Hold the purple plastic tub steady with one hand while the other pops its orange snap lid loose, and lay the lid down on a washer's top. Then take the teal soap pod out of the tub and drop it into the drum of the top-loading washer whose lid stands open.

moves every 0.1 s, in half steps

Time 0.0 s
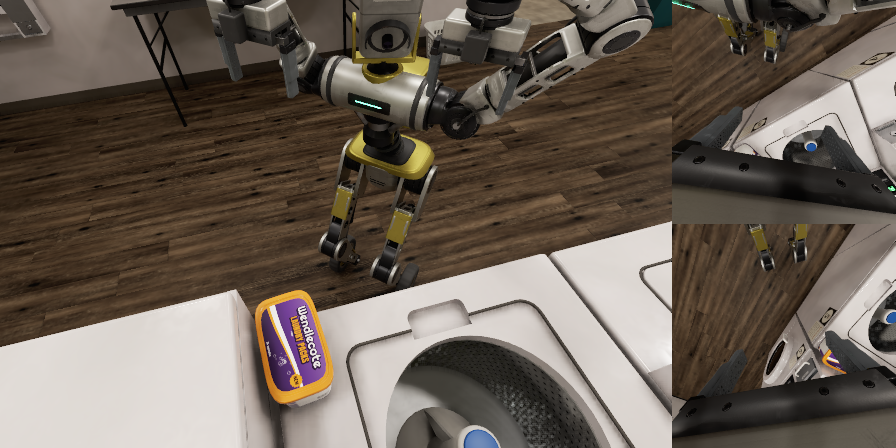C552 R470573386500600500586500449110e461553449 L555581382500600500586500449110e616559403

hold
hold
L500500498502496504500
L500502496504492508500
L500502492507488514500
L499504488509482520500e522516503
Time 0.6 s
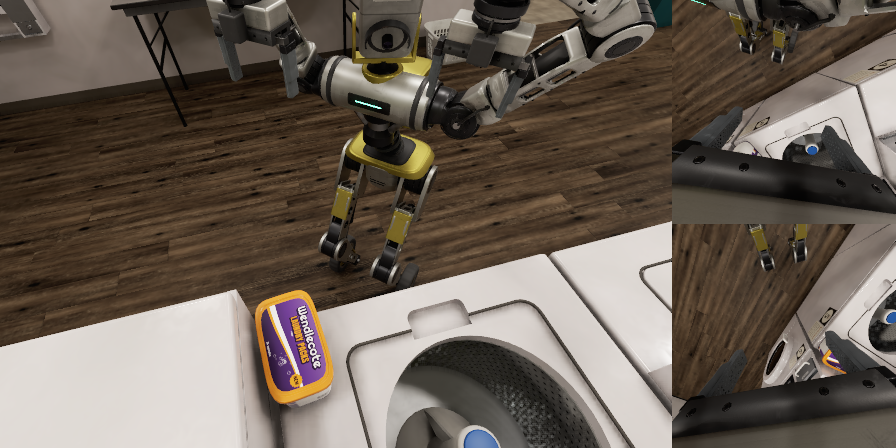C552 R470573386500600500586500449110e461553449 L555582381492600504589509456110e618561402

L497504484513476527500e528520507
L497502480515470531500e532526503
L497500474520466535500e534532499
L495500470526464539500e538538496
L494498464530460545500e540546494
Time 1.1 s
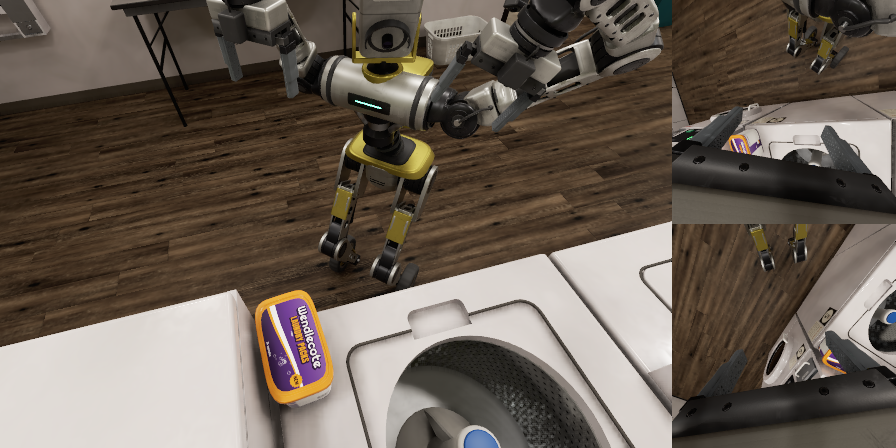C552 R470573386500600500586500449110e461553449 L554582374458590514589544489110e626569403

L494494458536456546500e540552494
L496492452542456548500e538556490
L496490444548456550500e537562486
L495492436556456552500e535568486
L497494428562456551500e529572481
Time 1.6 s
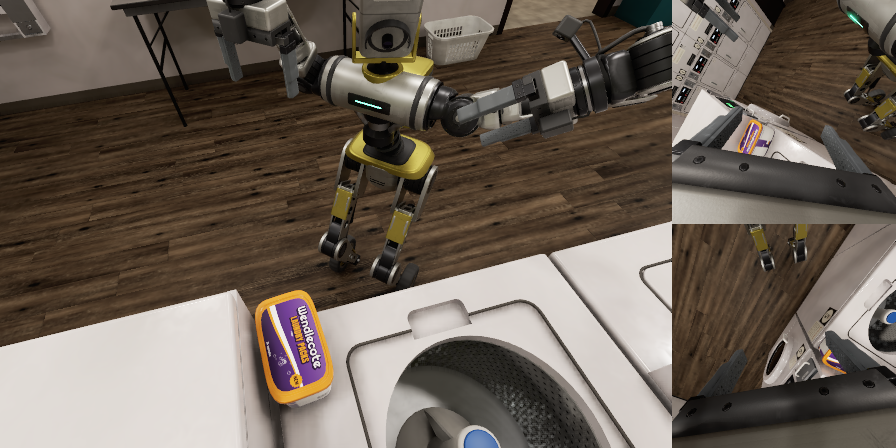C552 R470573386500600500586500449110e461553449 L553580359416551520553569548110e636584400

L496496420568460551500e523574477
L494502414574464551500e515574471
L492512408578468547500e509576468
L488522404582472544500e500576462
L480532403586478540500e492568460
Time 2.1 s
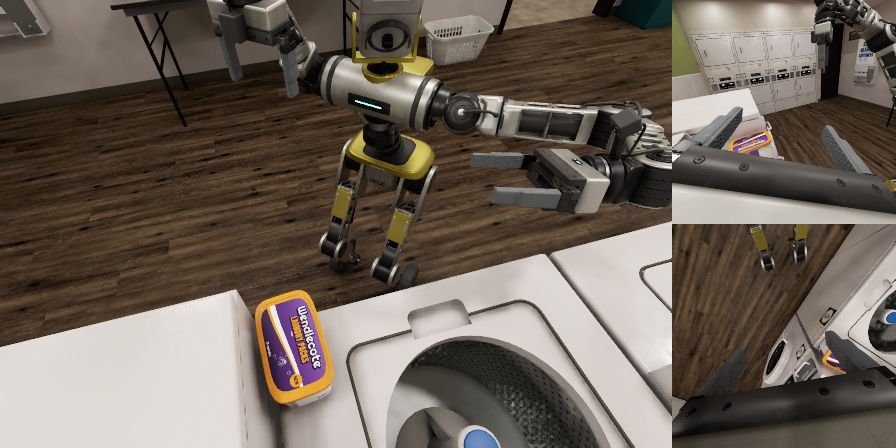C552 R470573386500600500586500449110e461553449 L551583335400497508507526596110e640605391

L470544405588482536500e488566456
L460558408587486532500
L448566418587492528500
L437578427585494522500e468550455
L429582437581496516500e464536456
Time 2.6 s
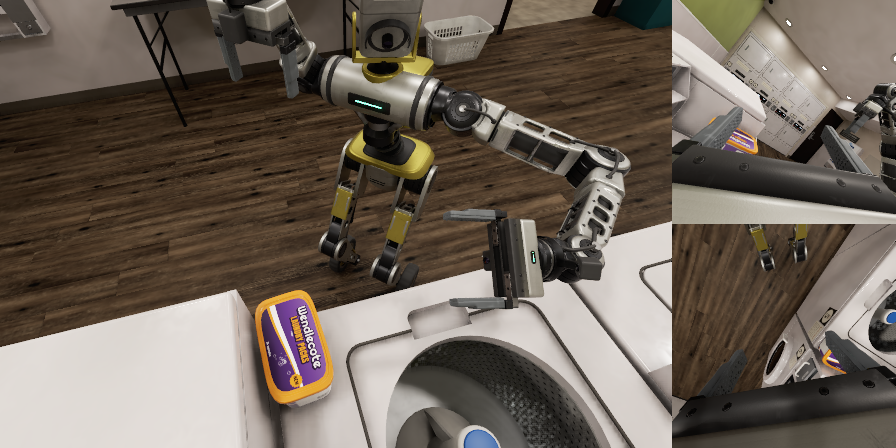C552 R470573386500600500586500449110e461553449 L537600312405473485501448585110e633622380

L422584451577500513500e462530460
L418586464572502509500e458528460
L419588474568502503500e458524464
L421584485560500499500e461518468
L428578493554500498500e463514472
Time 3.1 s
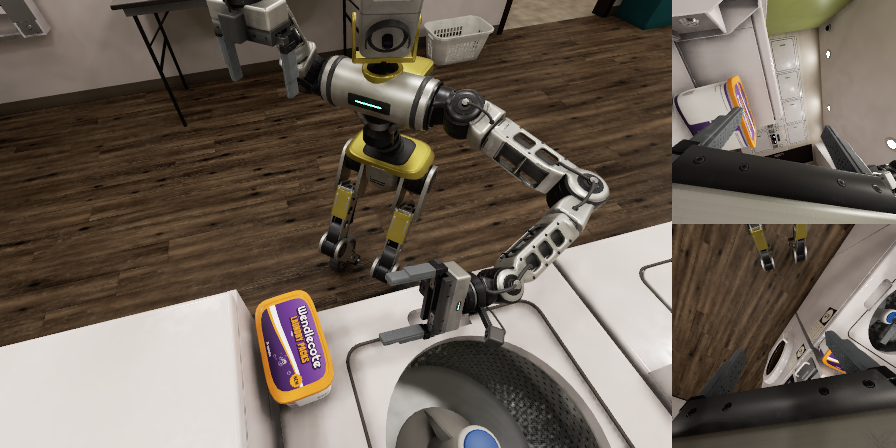C552 R470573386500600500586500449110e461553449 L517621305406481472506409542110e622629369

L434572501548502496500e465506474
L442566505542502494500e467506477
L452556508534500495500e471506481
L462546508526500495500e477500485
L470534507520500495500
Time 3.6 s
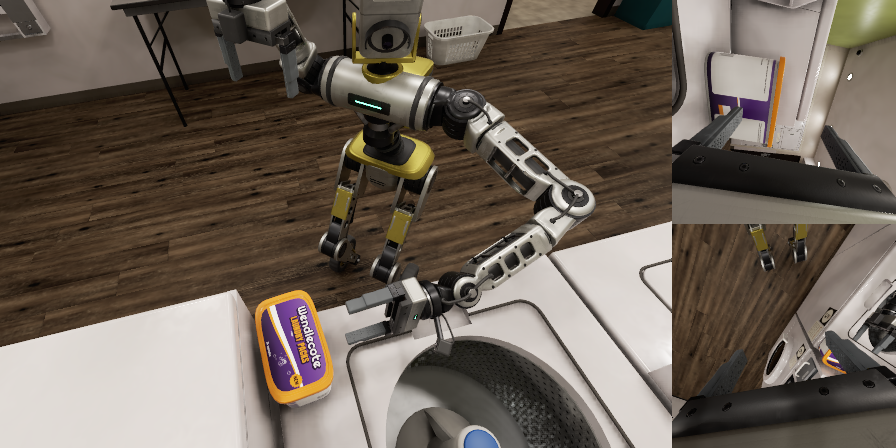C552 R470573386500600500586500449110e461553449 L502639306405497469502400505110e614630363

L480522505514500495500
L490512504
L496506502502500498500
hold
L500498500500500500500
hold
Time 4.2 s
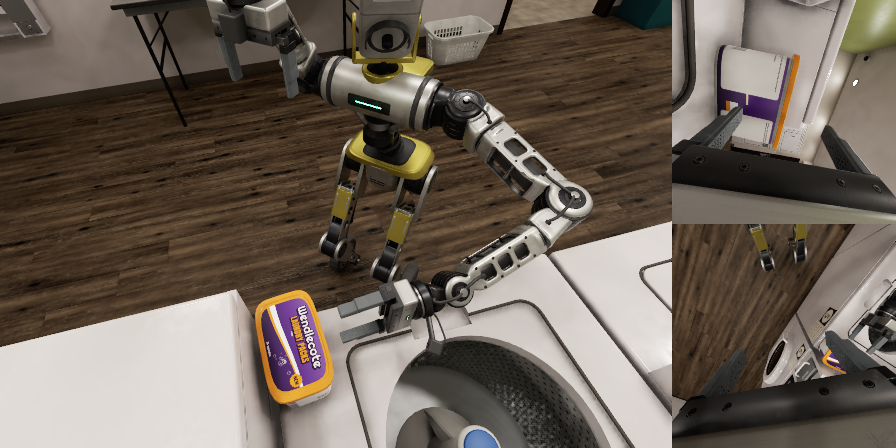C552 R470573386500600500586500449110e461553449 L500641307405500469500400500110e612630362

hold
R500502500 L500500500500500500460
R502508496500506494500 L500500500500500500460
R504518490500514490500 L500500500500500500460
R505530482499522484500 L500500500500500500460
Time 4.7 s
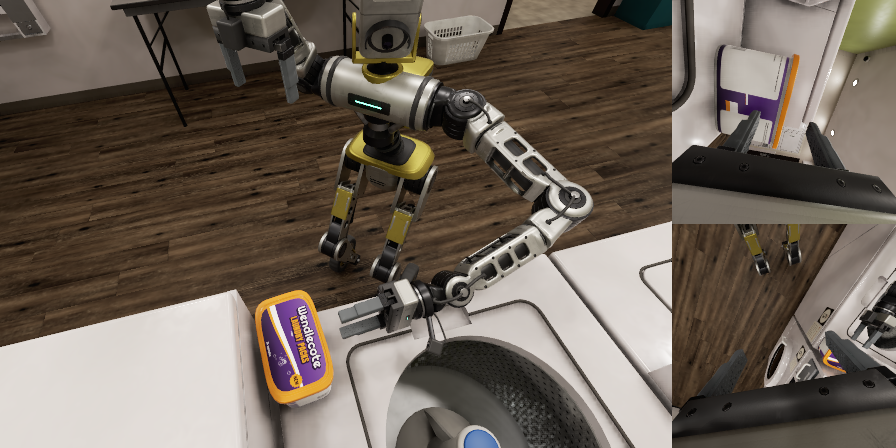C552 R470576385505600499582495443110e459554449 L500641307405500469500400500050e612630362

R509536478497526480500 L500500500500500500460
R509538476497528476500 L500500500500500500489
R507540476497530476500 L498500500
R507542474497532476500 L486502497
R509540474497530476500 L474504491
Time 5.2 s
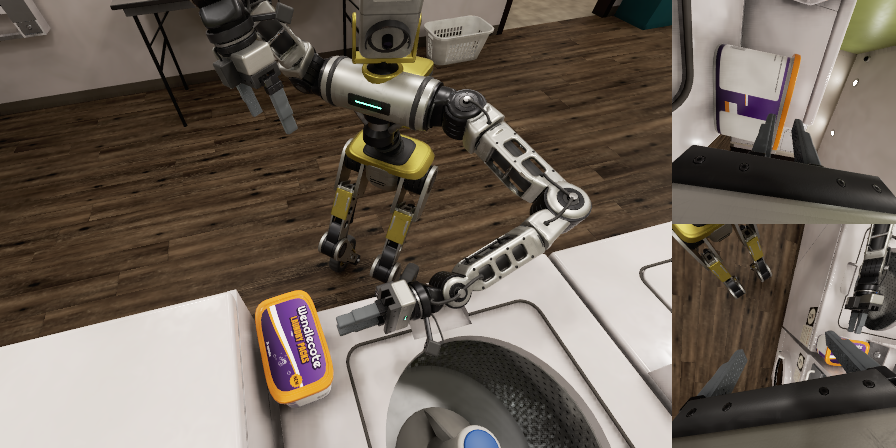C552 R473587378525596492560478423110e451556450 L498642306405500469500400500024e611630362

R509540474497530476500e462516504 L468502489
R507538474497530478500 L468502489500498500500
R507538474497530478500 L474500491
R507538474497530476500 L484502495500500500476
R507540474497530476500 L492500496
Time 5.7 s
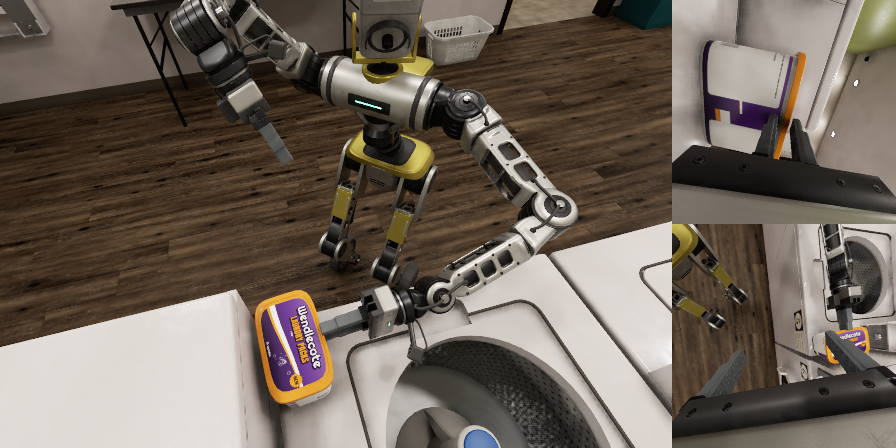C552 R475597371542589481530466411110e442560452 L491641304405500468500400500009e604632359

R507540472497530476500 L500500500
R507538472497530476500 L508504504
R505538472497530478500 L518504509
R505538474497530478500 L533504515
R507538472497530476500e484510505 L539504518
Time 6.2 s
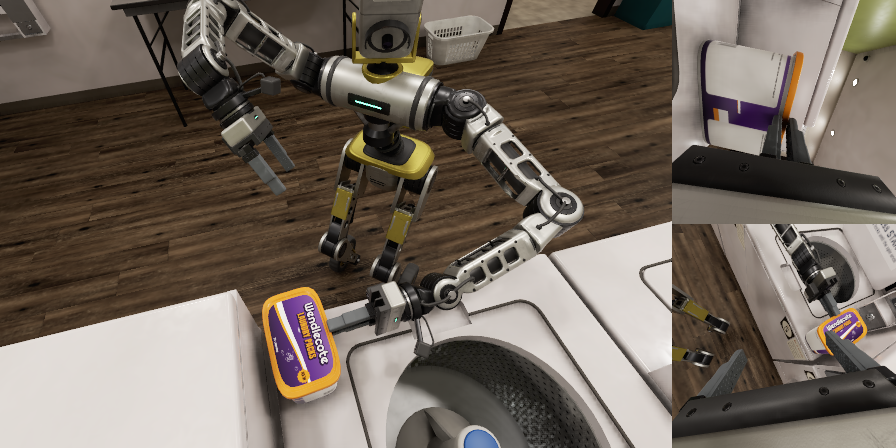C552 R476608363553578465496461408110e435565453 L495641306405500468500400500008e608632360

R505538472497530476500 L537504516
R505538472497530478500 L527504513
R503538472499530476500 L516504507
R503538472499530476500
R503538472497530478500
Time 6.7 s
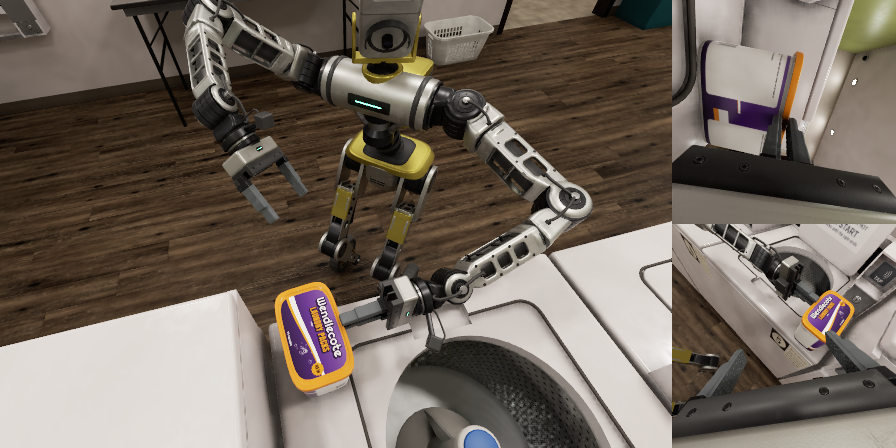C552 R477618356556565448462464415110e430569453 L500641308405500468500400500008e613631363

R503536472497530478500 L502504500
R503538472497530476500
R503538472497530476500
R501538472497530478500
R501538472497530478500
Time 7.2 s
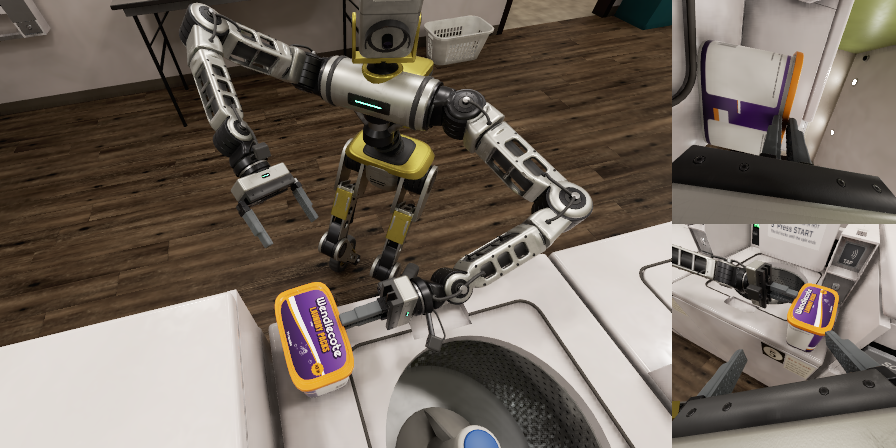C552 R478629348551552431433473430110e427575450 L500641308405500468500400500008e613631363

R501538472497532476500
R501536472497532476500
R501538472497530478500
R499538472497530478500
R499538474497530478500
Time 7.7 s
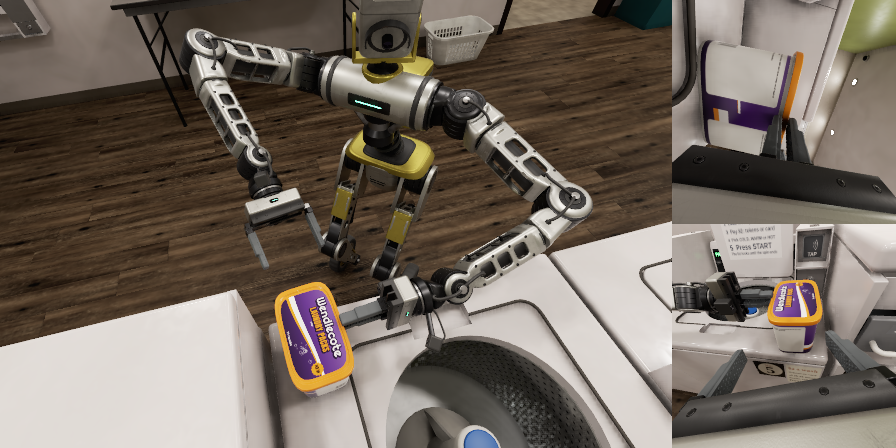C552 R478639340539540417412489454110e424585443 L500641308405500468500400500008e613631363

R499536476497528478500
R499530480499522482500
R499522484499516486500
R500512492498510492500
hold
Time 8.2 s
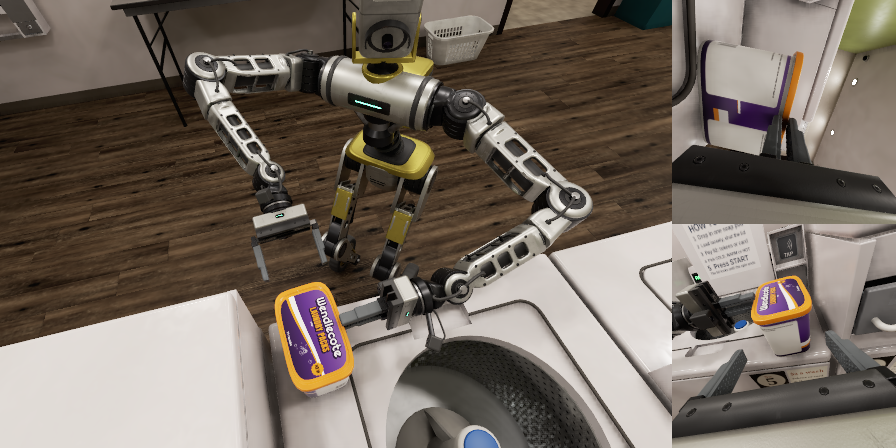C552 R478645336530534411405500468110e423595438 L500641308405500468500400500008e613631363

hold
hold
R500502492
R499508482
R507514470
R512518457
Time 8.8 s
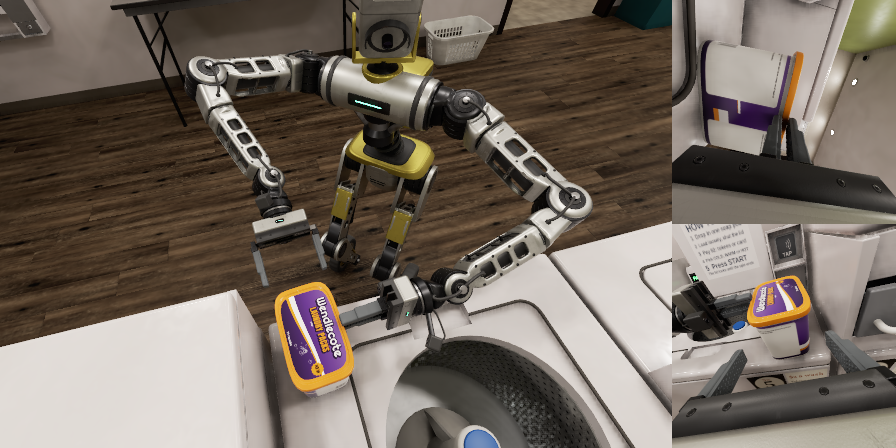C552 R478647333530534411405500468110e424597436 L500641308405500468500400500008e613631363

R516520447
R518522443
R518520445
R518520449
R516518455
